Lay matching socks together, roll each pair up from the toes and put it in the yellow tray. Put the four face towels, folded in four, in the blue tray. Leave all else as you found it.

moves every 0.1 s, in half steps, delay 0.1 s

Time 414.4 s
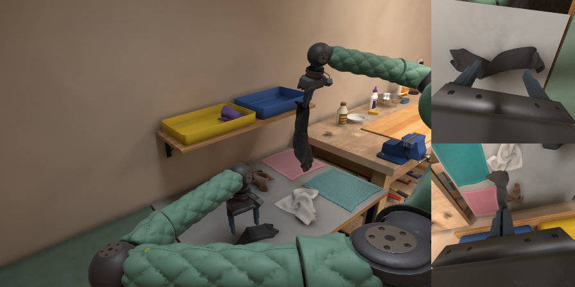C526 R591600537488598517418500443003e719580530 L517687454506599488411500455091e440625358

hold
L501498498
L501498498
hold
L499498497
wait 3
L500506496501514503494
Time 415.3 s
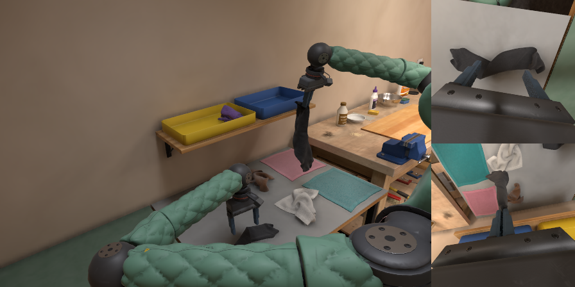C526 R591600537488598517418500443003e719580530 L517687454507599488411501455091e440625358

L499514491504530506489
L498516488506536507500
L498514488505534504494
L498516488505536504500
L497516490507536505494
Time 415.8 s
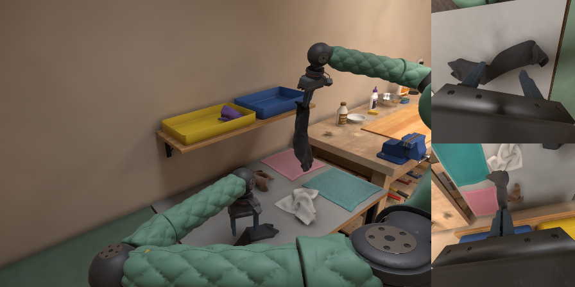C526 R591600537488598517418500443003e719580530 L517691452500600491402498480074e440626358

L497516490506536507500
L500516489504534506495
L500516489505534504500e502500501
L499516491505534504494
L499514491506536507500
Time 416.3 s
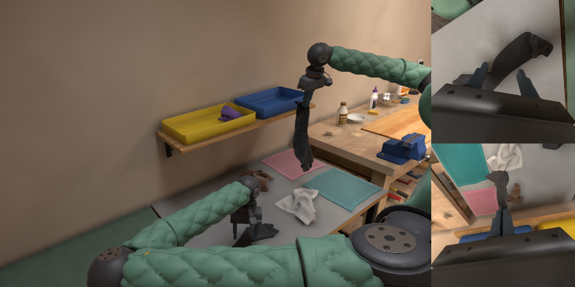C526 R591600537488598517418500443003e719580530 L516696450493600497401494512057e440626356

L499514491506536507495
L500516489507536505500
L497516490505536504494
L499516491505534504500
L500516489505534504495
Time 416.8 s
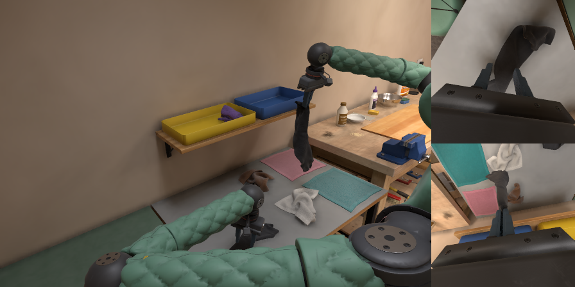C526 R591600537488598517418500443003e719580530 L516701448489599505411488543046e439627353

L500514489506534507500e500498494
L501514492506532507500
L500518494503522503500
L502524496
L501526498
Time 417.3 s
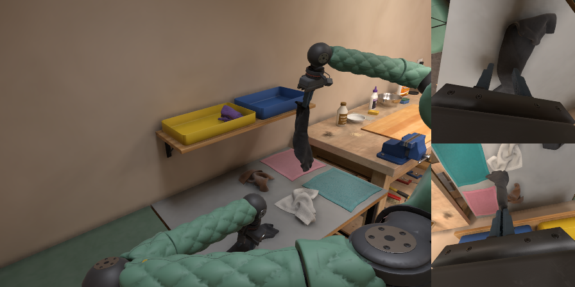C526 R591600537488598517418500443003e719580530 L516706446487598512425482564041e439627350

L500524500
L500524500
L501522498500500500495
L499514497
L497504501501500498491
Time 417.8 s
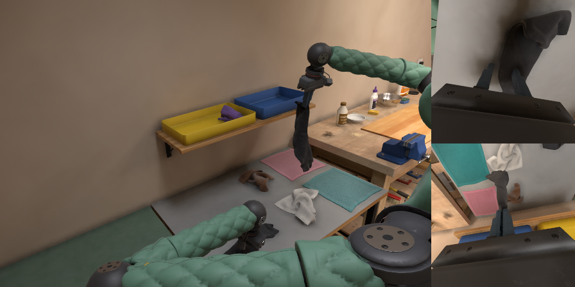C526 R591600537488598517418500443003e719580530 L516713446487599511425483564040e440631350

L495504502499500497500
L494502504499498497495
L493502506
L494502504500500500495
L494502504500500500500
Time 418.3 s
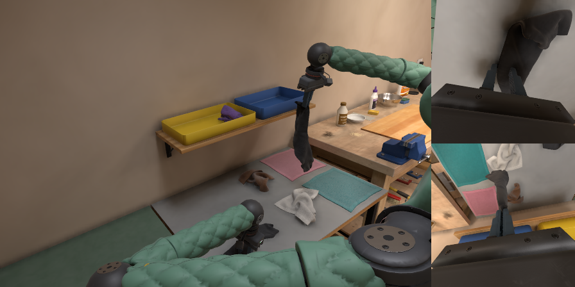C526 R591600537488598517418500443003e719580530 L515713447489599509424486564022e440631350

L494502504501500498494
L494502504501500498500
L495502502500500500495
L495502502500500500500
L494502504499500497496
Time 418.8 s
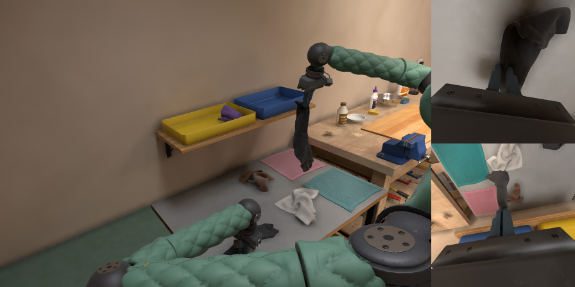C526 R591600537488598517418500443003e719580530 L514713448491599508424488564014e440631350

L494502504
L495502502500500500495
L495502502500500500500
hold
L498502499
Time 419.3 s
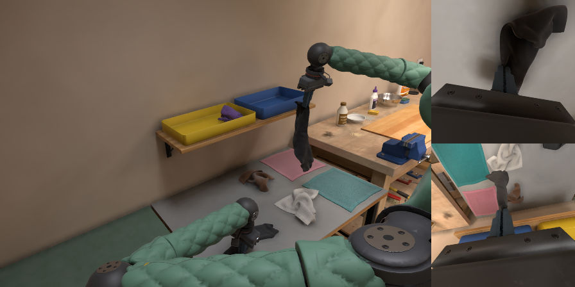C526 R591600537488598517418500443003e719580530 L513713449492599507424489564003e439631350

hold
hold
L496484500491502490500
L492466503482502480500e498478510
L493454508478502474500e497476512
L493452508477502471500e498478514
